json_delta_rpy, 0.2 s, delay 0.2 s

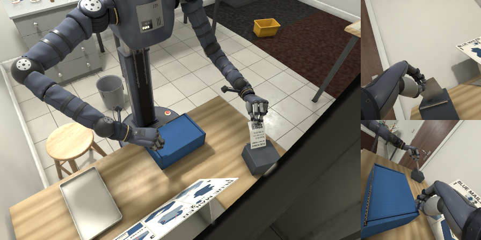R 537 -248 912, 22 32 -92, 53 76 38, 0, tips 16 42 124, 24 51 125, 6 50 125, -10 42 60, -22 40 54. L 690 139 937, 74 -46 -50, -53 6 -85, 0, tips 15 -40 123, 23 -52 124, 6 -52 124, -10 -42 57, -22 -41 51. Base. Camera 991 -485 1665, -52 39 -76, 59 81 1

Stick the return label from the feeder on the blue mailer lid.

{"left": {"position": {"x": -0.4, "y": -0.3, "z": 1.5}}}
